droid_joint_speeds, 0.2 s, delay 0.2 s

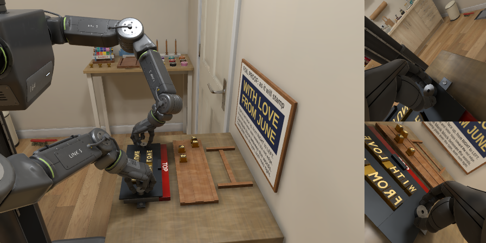R joints 51 64 -93 129 12 -60 79, 402 -191 36, 3 1 -100, 99 17 3, 23, tips 13 21 104, 20 57 106, 5 56 105, -8 36 47, -18 35 43. L joints 90 2 -133 73 -46 79 36, 405 49 37, -3 2 -100, 96 -28 -4, 23, tips 12 -21 104, 20 -56 105, 6 -58 106, -8 -36 47, -18 -35 43. Torso joints 855. Base. Camera 462 -766 555, 9 88 -47, 99 -11 0

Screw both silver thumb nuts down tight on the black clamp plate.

[1.10, -0.08, -1.07, -0.44, 2.22, 1.00, -2.81, 0.59, -0.001, 0.007, 0.000, 0.000, -0.002, -0.005, 0.000, 0.000, 0.000, 0.000, -0.006, 0.017, 0.000, -0.006, 0.016, -0.03, 0.63, 0.16, 0.57, 0.02, -1.01, 1.32, 0.60, 0.000, -0.007, -0.003, 0.000, 0.000, 0.000, 0.000, 0.000, 0.000, 0.000, 0.011, 0.012, 0.005, 0.006, 0.011, 0.000, 0.000, 0.000, 0.00]
